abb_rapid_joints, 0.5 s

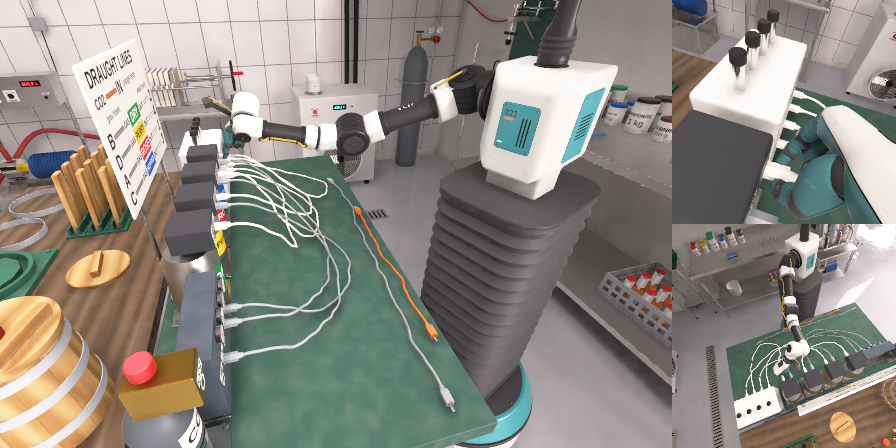R joints 58 37 42 -17 -78 96, 534 -706 1011, 39 -18 -90, -42 -91 0, 4, tips 11 34 123, 16 61 125, 7 45 63, -10 44 56, -22 42 51. Torso joints 344. Base. Camera 867 369 1444, -49 -67 -56, -80 60 -1
MoveAbsJ [57.8,36.7,41.9,-17.0,-78.1,96.3], vmax, fine, tool0;
g_MoveTo 3.8;
Set_thumb [10.9,34.1,123.3];
Set_index [15.5,60.5,125.1];
Set_middle [6.8,45.2,62.6];
Set_ring [-10.2,43.6,55.5];
Set_little [-21.9,42.2,50.9];
Set_torso [344.0];
Set_base [0.0,0.0,0.0];

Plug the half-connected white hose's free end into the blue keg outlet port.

MoveAbsJ [56.8,37.2,43.4,-15.6,-78.0,95.7], vmax, fine, tool0;
g_MoveTo 15.6;
Set_thumb [12.7,25.3,123.5];
Set_index [15.5,69.2,125.2];
Set_middle [6.8,42.7,66.7];
Set_ring [-10.2,41.1,60.5];
Set_little [-21.4,40.7,53.9];
